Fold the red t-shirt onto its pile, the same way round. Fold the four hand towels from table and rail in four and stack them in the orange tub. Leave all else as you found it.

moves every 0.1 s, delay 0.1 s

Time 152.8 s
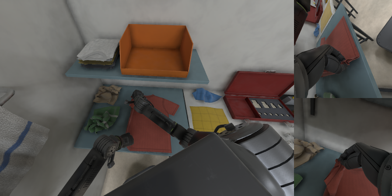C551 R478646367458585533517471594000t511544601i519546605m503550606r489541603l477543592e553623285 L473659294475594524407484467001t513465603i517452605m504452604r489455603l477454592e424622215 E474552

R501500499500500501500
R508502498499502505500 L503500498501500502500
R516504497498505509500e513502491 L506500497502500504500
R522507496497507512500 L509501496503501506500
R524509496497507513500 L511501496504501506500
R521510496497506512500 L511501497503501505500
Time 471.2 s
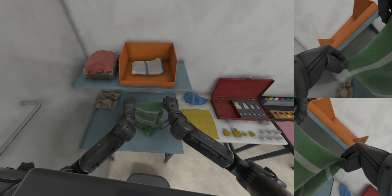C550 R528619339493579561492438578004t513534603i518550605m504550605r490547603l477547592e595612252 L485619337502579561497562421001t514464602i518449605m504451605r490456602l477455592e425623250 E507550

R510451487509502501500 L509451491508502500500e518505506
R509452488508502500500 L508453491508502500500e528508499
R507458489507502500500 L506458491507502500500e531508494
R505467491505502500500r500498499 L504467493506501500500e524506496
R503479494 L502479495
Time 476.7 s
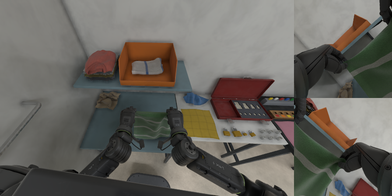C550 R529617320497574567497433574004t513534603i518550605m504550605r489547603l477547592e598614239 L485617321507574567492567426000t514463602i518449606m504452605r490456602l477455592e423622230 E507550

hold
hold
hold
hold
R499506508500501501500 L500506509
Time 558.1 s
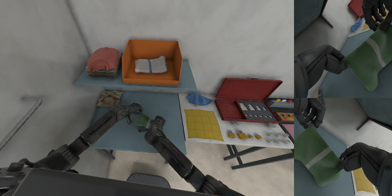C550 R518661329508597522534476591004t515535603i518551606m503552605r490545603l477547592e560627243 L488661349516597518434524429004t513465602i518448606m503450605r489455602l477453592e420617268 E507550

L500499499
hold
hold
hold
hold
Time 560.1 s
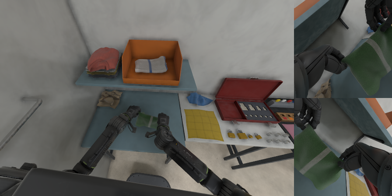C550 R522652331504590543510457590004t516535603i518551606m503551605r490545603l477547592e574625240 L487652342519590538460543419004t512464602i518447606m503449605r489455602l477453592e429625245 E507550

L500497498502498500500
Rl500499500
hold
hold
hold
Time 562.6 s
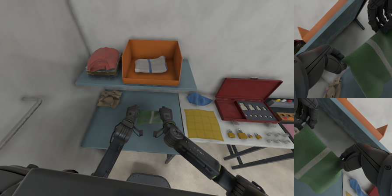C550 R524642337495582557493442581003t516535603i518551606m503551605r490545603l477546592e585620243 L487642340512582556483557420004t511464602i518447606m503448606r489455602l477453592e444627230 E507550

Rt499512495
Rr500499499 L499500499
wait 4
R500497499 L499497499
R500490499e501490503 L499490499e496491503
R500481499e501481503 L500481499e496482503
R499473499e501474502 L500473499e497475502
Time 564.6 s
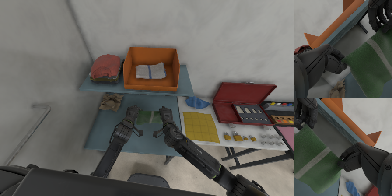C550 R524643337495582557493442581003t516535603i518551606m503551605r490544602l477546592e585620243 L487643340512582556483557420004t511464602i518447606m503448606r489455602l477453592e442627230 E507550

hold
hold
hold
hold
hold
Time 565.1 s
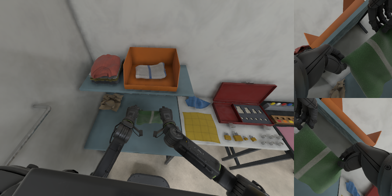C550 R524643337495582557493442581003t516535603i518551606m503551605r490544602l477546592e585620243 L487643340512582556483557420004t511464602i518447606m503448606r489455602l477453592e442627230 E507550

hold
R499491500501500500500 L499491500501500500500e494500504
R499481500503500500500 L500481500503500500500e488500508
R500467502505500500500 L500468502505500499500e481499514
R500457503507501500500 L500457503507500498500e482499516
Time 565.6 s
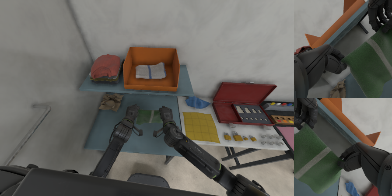C550 R524641337495581558493442581003t516535603i518551606m503551605r490544602l477546592e586620243 L487641340512581557482558420004t511464602i518447606m503448606r489455602l477453592e441627231 E507550

R500450505508501500500 L500450504508500498500e487500517
R500448505508501501500 L500447505509500498500e494500516
R500447506509501501500 L500446506509499498500e498501518
R500446506509501501500 L500446506509499498500e500501519
R500446506509500500500 L501446506509500498500
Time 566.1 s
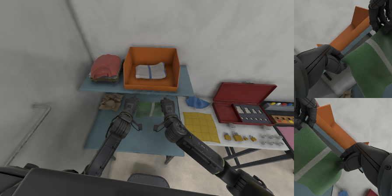C550 R524620340495574567494433574003t516535603i519552606m503551605r490544602l477546592e587618249 L487620343514574566484567428004t511464602i518447606m503448606r489455602l477453592e436627239 E507550

R500445506508500500500 L501446506508500498500
R500444507508500500500 L500443506508500498500
R499441507507501501500e497490528 L500441506507499499500
R500439507507501501500e496487532 L500438506507499499500
R500438507506501501500 L500438507506500499500e504493548
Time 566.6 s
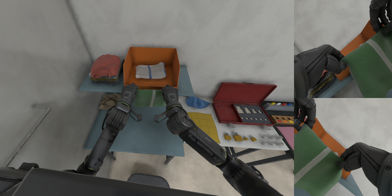C550 R524600343495567574495426567003t516535603i519552606m503551605r490544602l477546592e586616256 L487600345515567572486574434003t511464602i518447606m503448606r489455602l477453592e437627248 E507550

R500441508506500500500 L500441508506500498500e503490550
R499447508506500500500 L500447508506500498500e498486549
R499462506 L500462506e497488536
hold
hold
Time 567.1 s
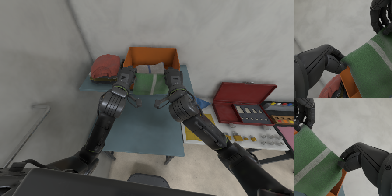C550 R524577347495561579496421561003t516535603i519552606m503551605r490544602l477546592e584610269 L487577349516561577488579440003t511463602i518447606m503448606r489455602l477453592e438622267 E507550

hold
L500498498501500500500
hold
hold
hold
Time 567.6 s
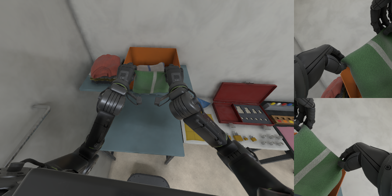C550 R524576347495561579496421561003t516535603i519552606m503551605r490544602l477546592e584610270 L487576349516560578488580441003t511463602i518447606m503448606r489455602l477453592e437622268 E507550

hold
hold
hold
R501492504502500500500 L500492504501499500500
R501485511 L500485511502499500500
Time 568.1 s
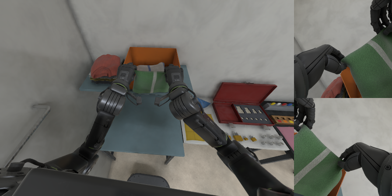C550 R524576347495561579496421561003t516535603i519552606m503551605r490544602l477546592e584609270 L487576349516560578488580441003t511463602i518447606m503448606r489455602l477453592e438622268 E507550

R502480522 L500480523501499500500
R502481532 L500481533
R501482543499500500500 L500482543499500500500
R501485551 L501484551498500500500
R502486556498500500500e490475530 L501486556498500500500
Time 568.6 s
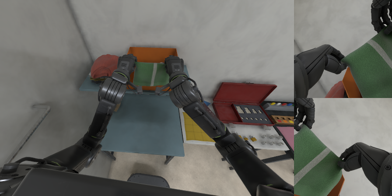C550 R524570357495560580496420560003t516535603i519552606m503551605r490544602l477546592e582605276 L487570359515560579488580441003t511463602i518447606m503448606r489455602l477453592e440618278 E507550

R503489559498500500500e490473530 L502488559498500500500
R503491559498500500500e489473528 L502492559498500500500
R504494557498500500500 L503494557498500501500e501469535
R503497555497500500500 L503497555497500501500e496466533
R504500554497500500500 L502500554497500501500e499466531
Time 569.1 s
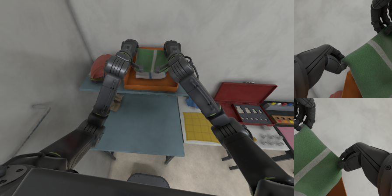C550 R525566380495563578496422563003t516535603i519552606m503551605r490544602l477546592e577595287 L488566382515563576488578438003t511463602i518447606m503448606r489455602l477453592e443608293 E507550

R503502553496500500500 L502502553497500500500e505468528
R504505551496500500500 L502505551496500500500e510470525
R504505544497500500500 L503505544e507471522
R503506534498500500500 L503505535498500500500e502473518
R502504520 L502503521499500501500
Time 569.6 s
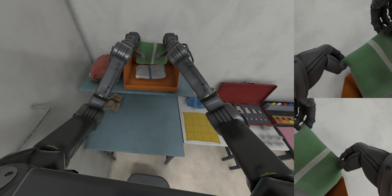C550 R527568403495567574496426567003t516535603i519551606m503551605r490544602l477546592e569583296 L490568405514567573487574434004t511464602i518447606m503448606r489455602l477453592e444593304 E507550

R501502509
hold
R500499499500500500500
L500500499
L500500499
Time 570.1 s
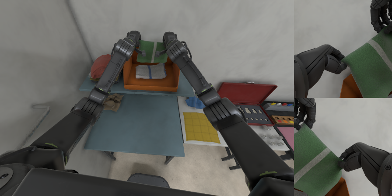C550 R527569407495568573496426568003t516535603i519551606m503551605r490544602l477546592e567581298 L490568409514568572486573433004t511464602i518447606m503448606r489455602l477453592e444591306 E507550

hold
hold
hold
hold
hold
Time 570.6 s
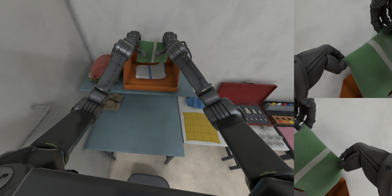C550 R527569407495568573496427568003t516535603i519551606m503551605r490544602l477546592e567581297 L490569409514568572486573433004t511464602i518447606m503448606r489455602l477453592e443591306 E507550

R501500503 L501500503
R501501508499500500500 L501501508499500500500
R501503513498500500500 L502504513498500500500
R502506515497500500500 L502507515497500500500
R502508513497500500500 L502509513497500500500
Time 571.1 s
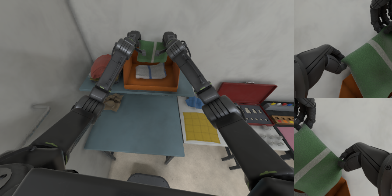C550 R527570411495569572496428569003t516535603i519551606m503551605r490544602l477546592e565578299 L490570413514569571486572432004t511464602i518447606m503448606r489455602l477453592e445588308 E507550

R501511508497500500500 L501511509497500500500
R501513502497500500500 L501514502497500500500
R500516497497500499500 L500516497497500500500
R500517492497500499500 L500517493497500501500m501506497
R499516489496500499500 L500516490496500501500
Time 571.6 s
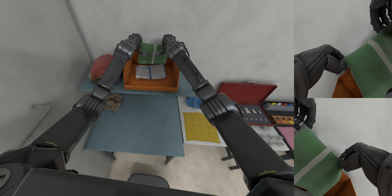C550 R527576412496572569495431572003t516535603i519551606m503551605r490544602l477546592e564578299 L490576415514572568486569429004t511464602i518447606m503448606r489455602l477453592e446589307 E507550

R500514486496500500500 L499514487496500501500
R499512484496500500500t499513495 L499512484496500501500
R500511482496500500500 L499511481497500501500
R499511480496500500500 L499510480497500501500
R499511480496500500500m501495498 L499511480496500501500
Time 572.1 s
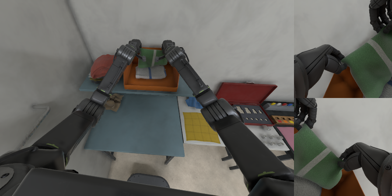C550 R527581407496576565495435576003t516535603i519551606m503550605r490544602l477546592e566582297 L490581410513576564485566426004t511464602i518447606m504448605r489455602l477453592e444592305 E507550

R499511481496500500500i498487495l500499500 L499511481496500501500
R499511482496500500500r500499500 L499512482495500501500
R499512482496500500500 L499511483496500501500m500506498
R500512483496500499500 L499512483496500501500
R500512483495500499500i500487496 L500511483496500500500
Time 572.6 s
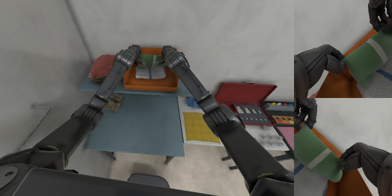C550 R527586400496579561495439579003t515535603i517551606m504550605r490544602l476545592e569588294 L489586402512579560484561422004t511464602i518448606m504449606r489455602l477453592e442597301 E507550

R499512483495499500500 L500512483495500500500t503489496
R499512483495499500500 L500512483495500501500l500501500
R499513483496500500500t499514494m500495498e507506495 L499513483495500501500
R499513483496500500500 L499513483496500501500
R499513484496500500500 L499513484496500501500
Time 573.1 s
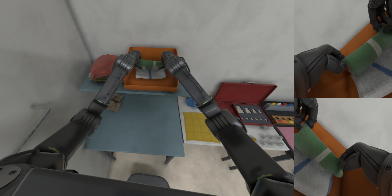C550 R526591394496583556494444583003t515534603i518550606m503550605r490544602l476545592e571591292 L489591396511583555484556419004t511465602i518448606m504449606r489455602l477454592e440600299 E507550

R499513484495500500500 L499513484496500501500
R499513484495500499500 L499513484495500501500e494505495
R499513484495500499500 L499514484495500501500i499512496e494505495
R499514484495500499500 L500513484495500501500
R499513484495500500500 L500513484496500501500
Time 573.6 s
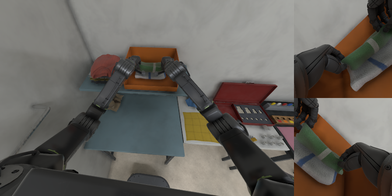C550 R526597388497586551494449586003t515534604i518550606m503550605r490544602l476545592e574594289 L489597390510586550483551415004t511465602i518448606m504449606r489455602l477454592e438603296 E507550

R500511486496500500500 L500511486496500501500t503488495
R500508488497500500500 L499509489
R500505492 L500505492498500500500i500512496
hold
L500500497
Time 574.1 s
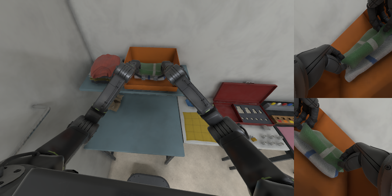C550 R526601384497588547494453588003t515534604i518550606m503550605r490544602l476545592e575596287 L489601386509588546483547413004t512465603i518448606m504449606r489455602l477454592e436605293 E507550

hold
hold
hold
hold
R500499498
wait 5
R500501496501500500500 L500500496501500500500
R500502493 L500500493
R499503491502500500500 L500501491502500500500
R499502491 L500501491
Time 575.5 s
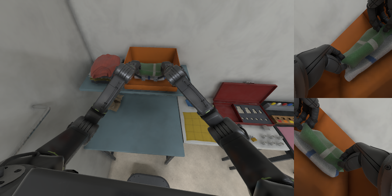C550 R525601383497588547494453588003t515534604i518550606m503550605r490544602l476545592e575597286 L489601385509588546483547413004t512465603i519448606m504449606r489455602l477454592e436606293 E507550

R499502493 L500501493
hold
hold
hold
hold
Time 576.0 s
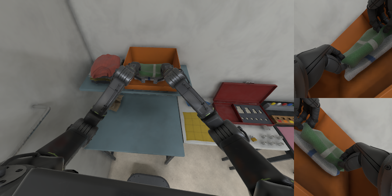C550 R525602381497588548494452587003t515534604i518550606m503550605r490544602l476545592e576599285 L488602383509588547483548414004t512465603i519448606m504449606r489455602l477454592e435607291 E507550

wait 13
R500499500t499514494 L501499500t502489495
R500498501t499507497i500492497m500497499r500503501l500503500 L501499501t502495498i499508497m500503498r500497500l500497500
R500498503t498497500i500499499m500501500r500507501l500506500 L501499502t501504501i499502499m500500499r500493500l500495500
R500498504t497494501i500501499r500507500l500506500 L501498503t501508502i499499500m500498500r500492500l501494500
R500498504t497490501i500505499m500506500r500508500l500508500 L501498503t501512502i499496500m500495500r500491500l500494500
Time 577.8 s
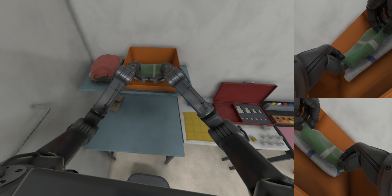C550 R525602382497588548494452587007t514531604i518550605m503550605r490549602l476550592e575598286 L489601384509588547483548414008t512469603i518448606m504449605r489450602l477450592e436607292 E507550

R500497503t498493501i500503500m500503501r500504500l500505500 L501497502t501509501i499498499m500497500r500496500l500495500
Rt499490500i500506500m500507500r500507500l500508500 Lt501509500i500495499m500495500r500495500l500493500
R500497500t500497500i500502500m500502500r500503500l500503500 L500497500t500502500i500499500m500499500r500498500l500496500
R500497498t500496500i500504500m500505500r500505500l500505500 L500497498t500502500i500496500m500496500r500496500l500494500
R501497496t500499500i500503500 L500497496
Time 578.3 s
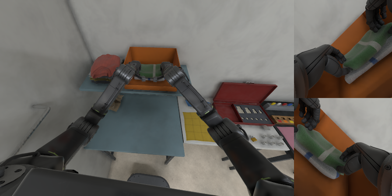C550 R525601383497588548494452587022t512521605i518556605m503556605r490556602l476558592e575597286 L489601385509588547483548414023t513479604i518444605m504444605r489444602l477443592e436606292 E507550

R501497490m500502500r500503500 L498497490i500498500
R501497484 L497497484
R501497481 L497497482
R501497482 L497498482
R501498487
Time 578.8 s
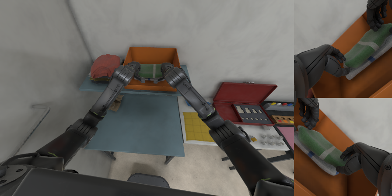C550 R525600378497587548494452587026t512520605i518559605m503558605r490559602l476560592e577599284 L488600380510587548483548414026t513480604i518442605m504441605r489441602l477439592e434608290 E507550

hold
hold
L500499498
hold
hold
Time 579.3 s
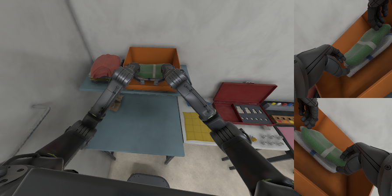C550 R526600377497588548494452587026t512520605i518559605m503558605r490559602l476560592e577600283 L488600379509588547483548414026t513480604i518442605m504441605r489441602l477439592e434608289 E507550

R500494495502500500500 L500493495502500500500
R500487491504500500500 L500487492504500500500
R501479486507500500500 L500479486507500499500
R502472481509500501500 L500472482509500498500
R503468478511501501500e511501493 L499468479511499498500
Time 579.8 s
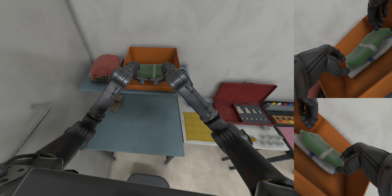C550 R526594374497584553494446584026t512520605i518559605m503558605r490559602l476560592e579600282 L488594376510584553484554417026t513480604i518442605m504441605r489441602l477439592e433609288 E507550

R505466477513501501500 L497466478512499498500
R507466478514501501500 L495465479513498498500
R510467479513502501500 L493466480513498497500
R510471482511502501500 L492471483512499498500
R508477485509501500500 L493477486509499498500e492501496
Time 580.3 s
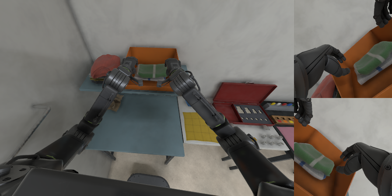C550 R528581366497574567497433574026t512520605i518559605m503558605r490559602l476560592e583601279 L486581369511574566487567427026t513480604i518442605m504441605r489441602l477439592e431611286 E507550

R506485490 L495486491506499499500
hold
L499497497
hold
hold
hold
